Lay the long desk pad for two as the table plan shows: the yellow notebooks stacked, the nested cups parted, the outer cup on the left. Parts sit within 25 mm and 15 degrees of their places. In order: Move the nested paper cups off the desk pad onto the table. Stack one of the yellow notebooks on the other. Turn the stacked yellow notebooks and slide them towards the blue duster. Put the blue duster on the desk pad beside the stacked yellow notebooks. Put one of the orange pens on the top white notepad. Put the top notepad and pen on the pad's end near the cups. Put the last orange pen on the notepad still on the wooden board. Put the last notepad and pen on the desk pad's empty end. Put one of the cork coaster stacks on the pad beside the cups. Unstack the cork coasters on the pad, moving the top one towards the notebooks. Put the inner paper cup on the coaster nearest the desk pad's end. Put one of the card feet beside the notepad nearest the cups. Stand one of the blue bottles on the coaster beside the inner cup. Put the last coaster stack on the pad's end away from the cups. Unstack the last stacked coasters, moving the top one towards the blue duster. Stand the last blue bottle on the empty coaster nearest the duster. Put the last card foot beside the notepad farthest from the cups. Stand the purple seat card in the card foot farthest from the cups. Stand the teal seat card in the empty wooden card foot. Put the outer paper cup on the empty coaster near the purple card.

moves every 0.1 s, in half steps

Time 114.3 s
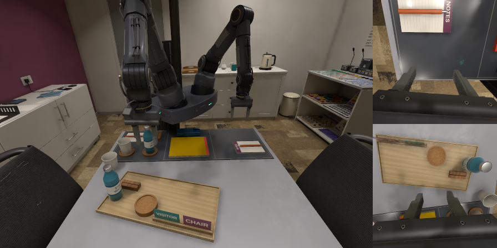C528 R460587378500600500400500508048e454475436 L573616482499600501400499509076e569485511

R495538486500500500540 L538462499500478498500
R494562478500500500540 L562440497500464498500
R494580470500500500540 L578426494500454500500
R491592467500502500540 L588416493500448500500
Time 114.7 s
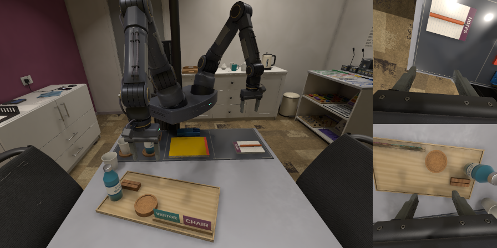C528 R459602372500600501400500508076e456482425 L588602481500600500402500480076e570480521

R489598465498502500528 L594410493500444500500
R489596463 L592412493500446500500
R491594463 L590414493500446500500
R491592467 L586416493500448500500
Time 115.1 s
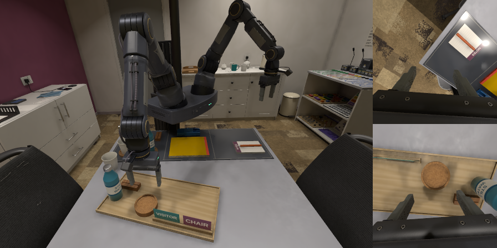C528 R457624364500600500400500509088e458497409 L607583479500600500418500442076e570477529

R491582469500502500500 L580424494500454500500
R492564477 L564440497500462500500
R495542484 L540462499500476500500
R498520494 L520480500500488498500
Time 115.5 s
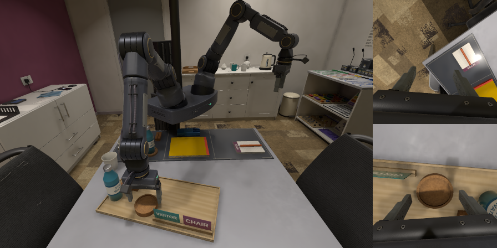C528 R455637359500600501400500510097e458510400 L619572478500600500435500424076e571477529

L506492502
hold
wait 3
L500500504
R500496502 L500502504
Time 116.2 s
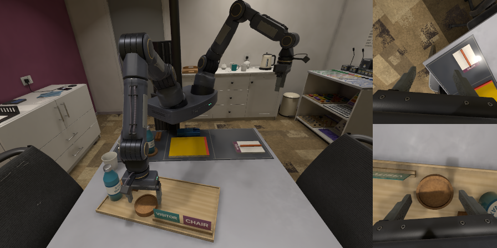C528 R455637359500600500400500510097e458511400 L620571477500600500435500424076e571477529

hold
hold
R500498502
hold
R500508502
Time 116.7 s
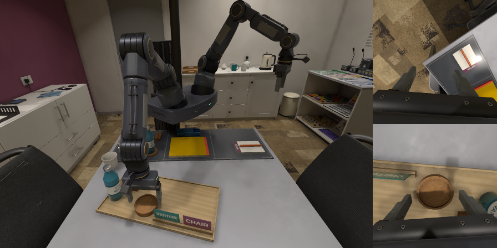C528 R455637359500600500400500510097e458511400 L620572478500600500435500424076e571477528

R500526504
R498534504
R498530502
R500520502
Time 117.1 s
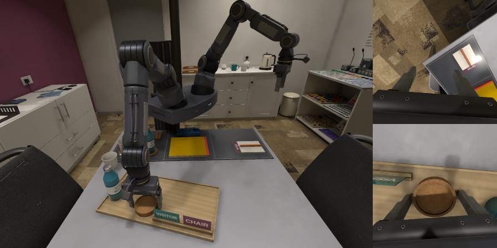C528 R455643359500600500400500510097e458516398 L620572477500600500435500424076e571477528

hold
hold
hold
R500498502498500500471
hold
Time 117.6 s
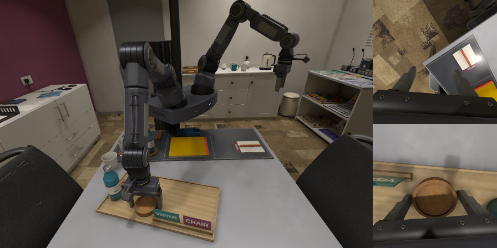C528 R455644359500600500400500510097e458517398 L620572478500600500435500424076e571477529

R500498502500500500500
hold
hold
hold
R500492502
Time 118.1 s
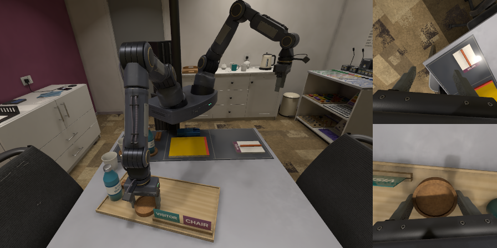C528 R455644359500600500400500510082e458517398 L620572478500600500435500424076e571477528

R500480502
R502470504500498500500
R507466507500496500500
R521462516500492500500
